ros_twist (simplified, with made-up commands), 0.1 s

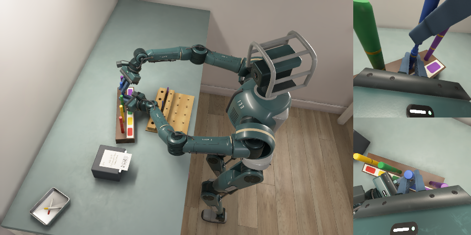R 709 -29 141, 38 43 -82, 75 -66 0, 15. L 712 -29 72, 89 -35 -29, -36 -93 0, 14. Base. Camera 295 893 1219, 7 -60 -80, -97 -21 7

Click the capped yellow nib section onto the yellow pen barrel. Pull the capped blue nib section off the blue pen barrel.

right_twist: {linear: {x: -0.002, y: 0.000, z: 0.016}, angular: {x: 0.00, y: 0.00, z: 0.00}}
right_gripper: {position: 0.000}
left_twist: {linear: {x: 0.000, y: 0.000, z: 0.005}, angular: {x: 0.00, y: 0.00, z: 0.00}}
left_gripper: {position: 0.000}
cmd_vel: {linear: {x: 0.000, y: 0.000}, angular: {z: 0.00}}
